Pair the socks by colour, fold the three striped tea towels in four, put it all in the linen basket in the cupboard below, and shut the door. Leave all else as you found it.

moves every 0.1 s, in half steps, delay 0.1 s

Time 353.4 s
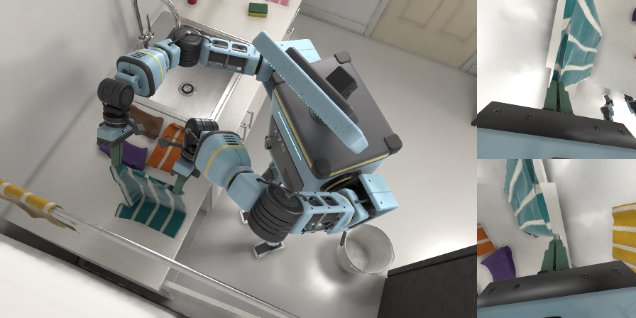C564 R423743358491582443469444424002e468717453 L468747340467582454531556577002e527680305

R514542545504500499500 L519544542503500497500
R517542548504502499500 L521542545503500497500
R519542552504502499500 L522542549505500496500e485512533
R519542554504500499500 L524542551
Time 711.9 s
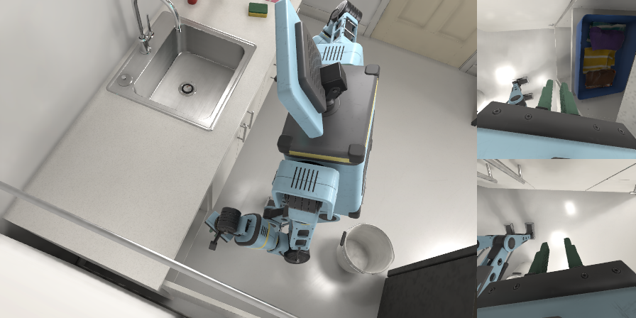C564 R585863507498600500512500599030e627750537 L496836329478598503423481561015e573821314

R502460499e530476489 L500460500e505460509
R502460499e531478487 L502462499e503462510
R502466499e533484486 L503468497e505464512
R506474498e533494483 L504476499499500498500e506466511
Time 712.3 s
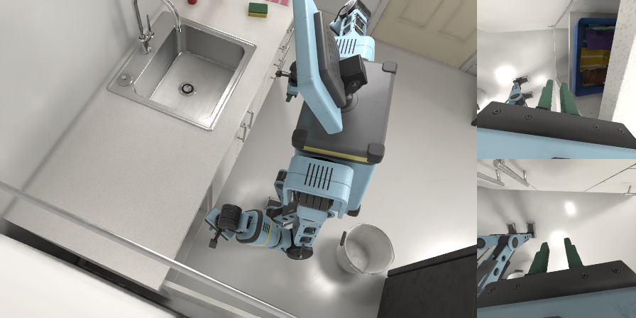C564 R585854506498600500513500599030e633745535 L496828329478597503423481561015e574813316

R506484498500500497500e527500486 L504486499e506476511
R510496497499500496500e514502491 L504498499499500496500e503490510
R506500498 L504504499
hold
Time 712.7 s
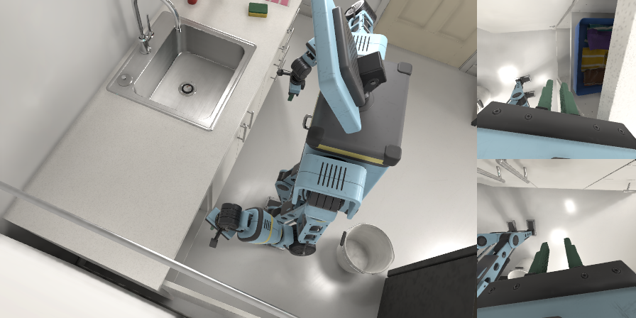C564 R587853506500600500512500599030e637746532 L498827329480598502423483561015e575809318

R498498501
hold
hold
L501488486498498501500
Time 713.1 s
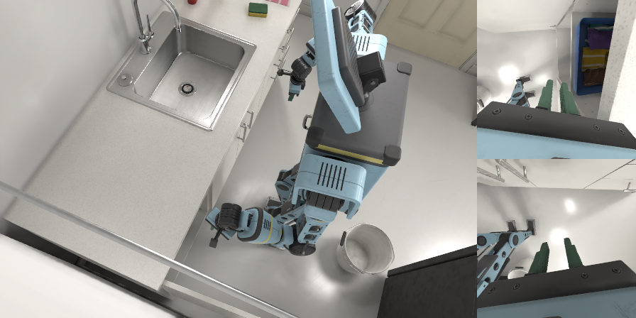C564 R587853506500600500513500599030e637745533 L498827329480598502423483561015e575809318

L508474465494498502496
L513462443488496502500e500482430
L519454425486496501495e502462379
L522456414486496501500e513446368
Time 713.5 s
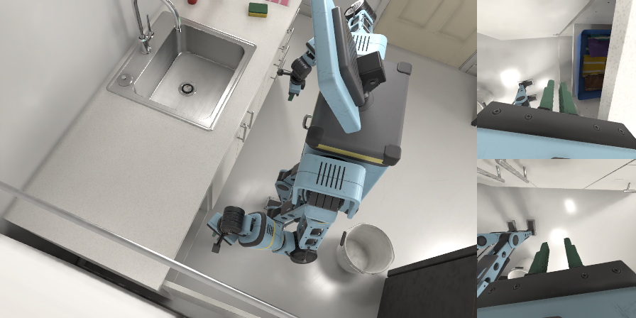C564 R587853506500600500513500599030e637745533 L500819317479598494421487560007e576805303

L524466413486494501500e524436379
L526478412486496501500e539426390
L528490412490498500500e553420404
L530496411493498501500e562414418
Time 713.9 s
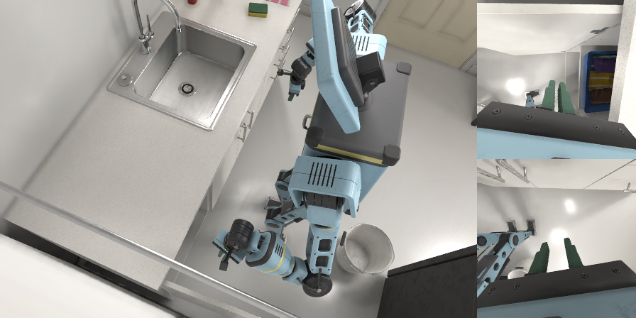C564 R587853506500600500513500599030e637745533 L506814297479596484420492559007e584790279

L531498409493496501503e565430447
L534496410492498499503e565456478
L537498407492498499497
L537500407492498499500
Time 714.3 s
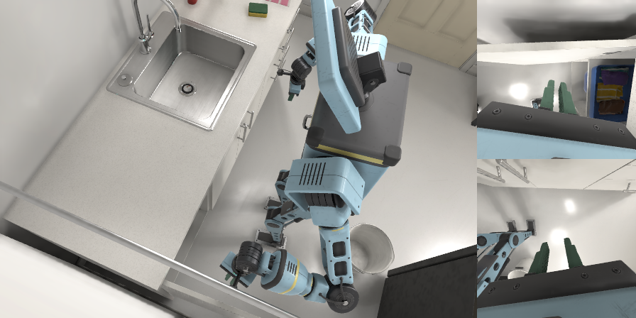C564 R587852506499600500513500599030e637745533 L513814277479595478419495558004e598778272

L537500407492498499500
L534498410492498499500
L534500412493498501500
L531514412494498499500
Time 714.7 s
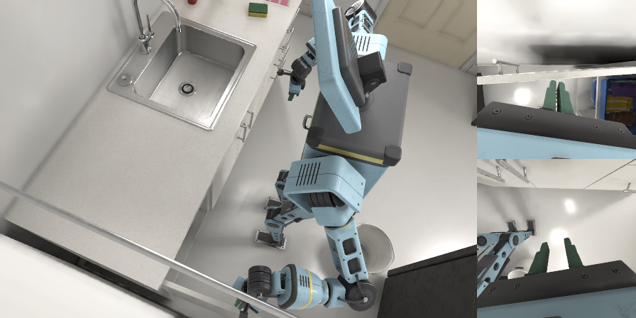C564 R587852506500600500513500599030e637745533 L521813257480594473418499557004e608774274

L531534412
L523554434
L513568466e510508512
L505568491
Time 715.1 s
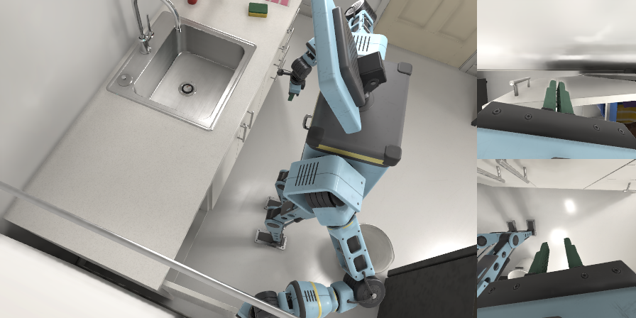C564 R587852506500600500513500599030e637745533 L526824243480594472418500557004e612774276

L502556499
L501536502
hold
L500502500
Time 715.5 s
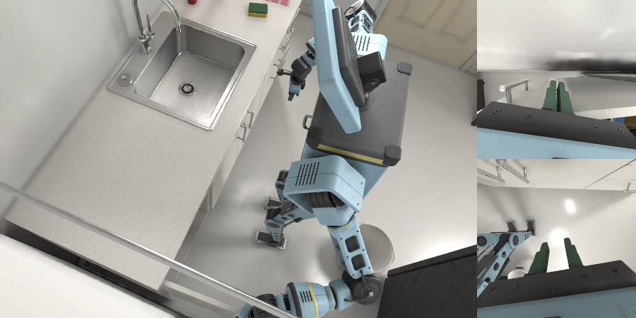C564 R587852506500600500513500599030e637745533 L527833243480594472418500557004e612776278

hold
hold
L503500510
L508502525503502500500
L515502540503508497500
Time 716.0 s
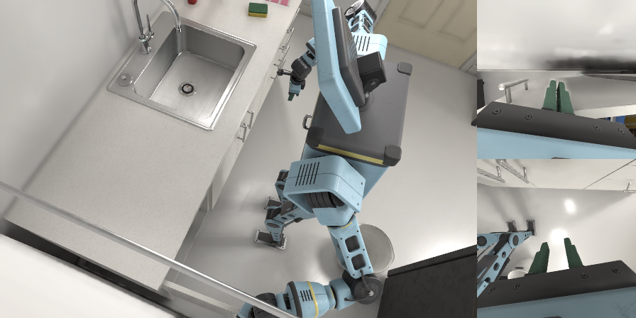C564 R587852506500600500513500599030e637745533 L528833245480594472418499557004e613777279

L519502554505512496500
L521500560505514496500
L518500563505514496500
L515500563506514495500
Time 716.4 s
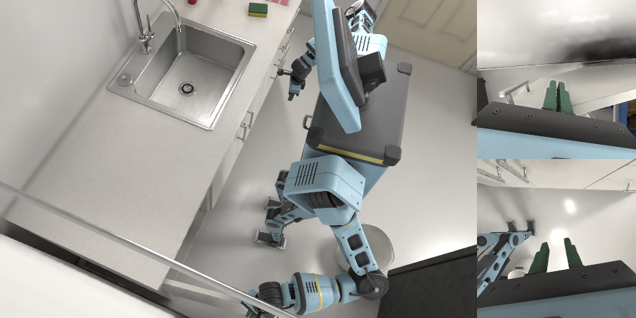C564 R587852506500600500513500599030e637745533 L532833258480595477424500565004e618775282

L512500562506516495500
L511500564505516496500
L508500563505516496500e508492501
L504500564505516496500
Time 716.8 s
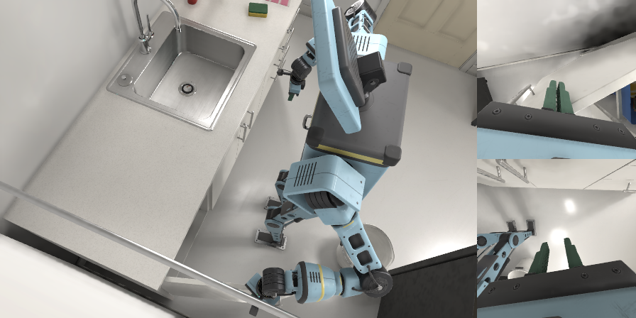C564 R587852506500600500513500599030e637745533 L534833272481597483432500573004e621774283

L499500565505518496500
L495500563505518496500
L494500562503518495500
L491500562503518495500
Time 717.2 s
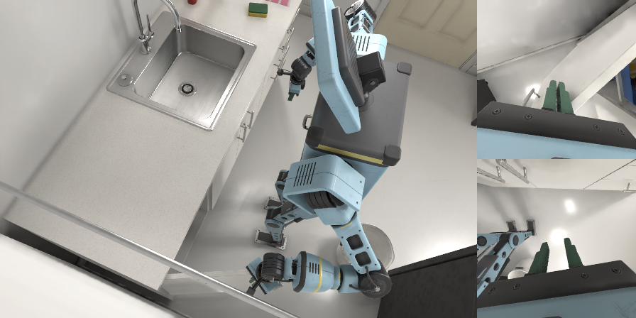C564 R587852506499600500513500599030e637745533 L533833286483598488443500582004e619775282

L490500563503518495500
L488500561503518497500
L486500561504520502500
L484500562504522505500
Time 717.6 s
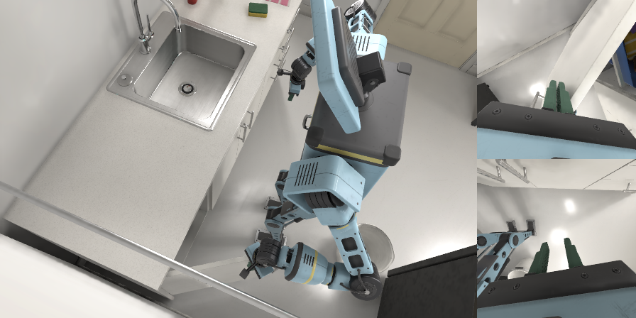C564 R587852506500600500513500599030e637745533 L531833299483598493455499589004e614778281

L483500564505524506500
L480500561505526506500
L477502560506528508500
L474502560506528508500
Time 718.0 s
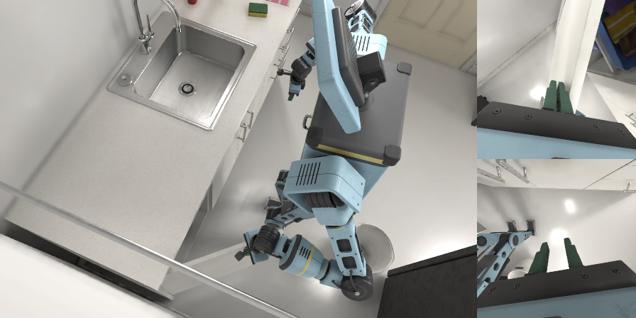C564 R587852506500600500513500599030e637745533 L526833313477597500474493596004e609781280

L472500560506526508500
L472502557505526512500
L476504556502526519500
L475506554501526523500
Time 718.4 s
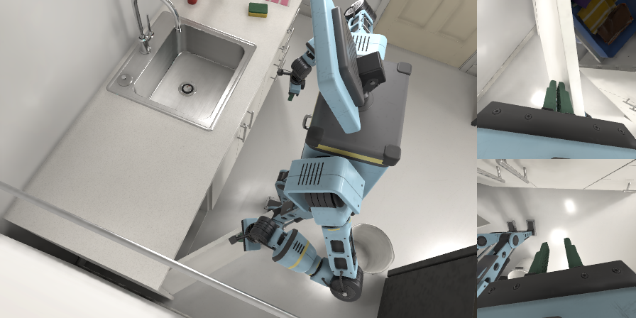C564 R587852506500600500513500599030e637745533 L521834326469595509494489599004e603785281

L474506553501526523500
L471506553501526523500
L470506551502526524500
L468508550503522526500
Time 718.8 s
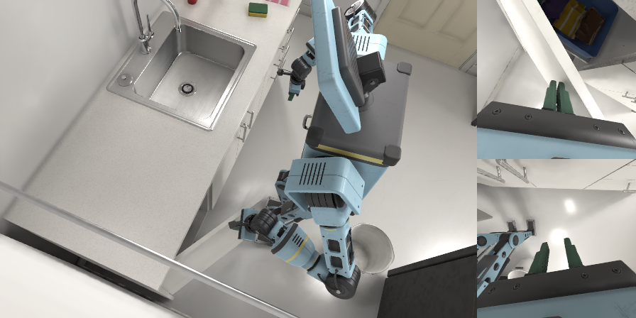C564 R587852506500600500513500599030e637745533 L514835337456588517516489598004e601788283

L467510548503518529500
L465510549503516529500
L465512549506516529500
L463512546507518531500
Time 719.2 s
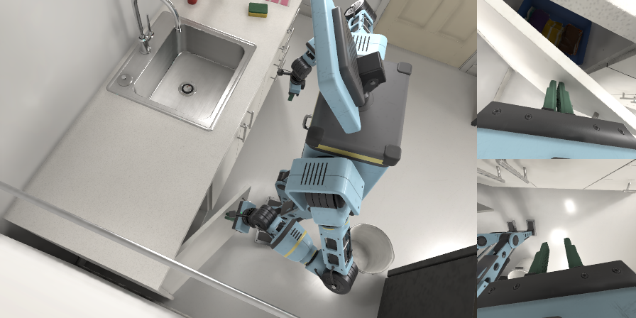C564 R587852506499600500513500599030e637745533 L507838348441576526531492595004e601791287

L462512545506516529500
L459512544507512531500
L456514544508510532500
L456516541508508532500
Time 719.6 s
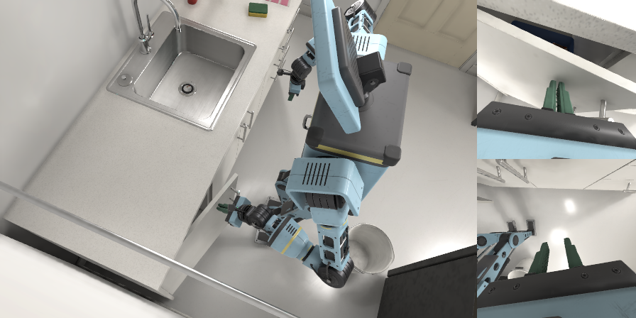C564 R587852506500600500513500599030e637745533 L498841358428559536542496591004e599796293

L455516537508508532500
L460512530508506525500
L469506523504502515500
L482502512502500506500
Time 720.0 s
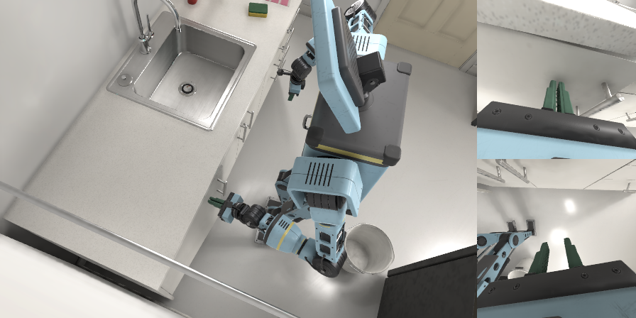C564 R587852506500600500513500599030e637745533 L489844365420543542546500589004e596801302

hold
hold
hold
hold
R500500500500500500508 L511500488498498494512
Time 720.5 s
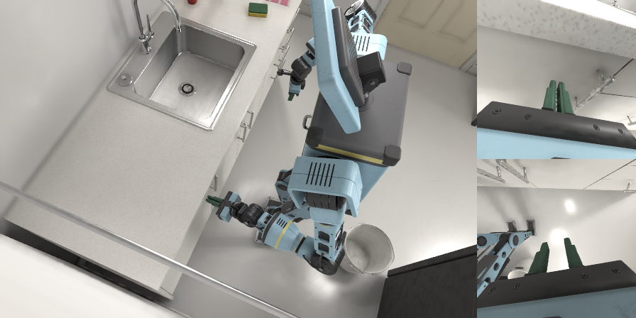C564 R587852506499600500513500599030e637745533 L488844365420543542546499589004e595802302

R500500500500500500523 L526502476495496488533
L540504464492496484500
R500500500500500500518 L548504455491496479535
L551504452488494476500
